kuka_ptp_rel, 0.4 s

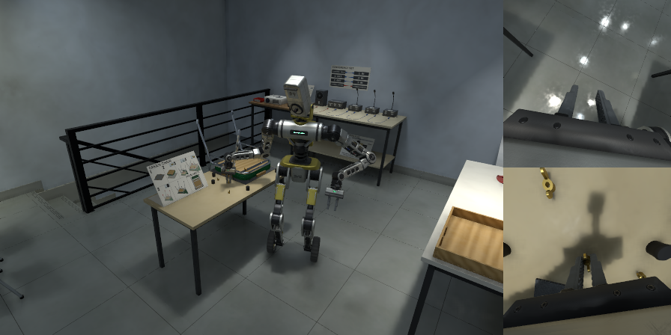R joints -35 10 61 100 -145 89 -64, 49 -536 656, 0 -1 -100, 15 -99 1, 14. L joints -22 55 -19 128 -164 56 41, 329 269 720, 52 -7 -85, -14 -99 0, 34. Torso joints 374. Base. Camera 2059 276 1720, -88 -27 -40, -30 95 0

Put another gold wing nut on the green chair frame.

R: PTP_REL {A1 -2.87, A2 -1.19, A3 -3.31, A4 14.59, A5 3.48, A6 -1.98, A7 -5.31}
R: GRIP(0.1)
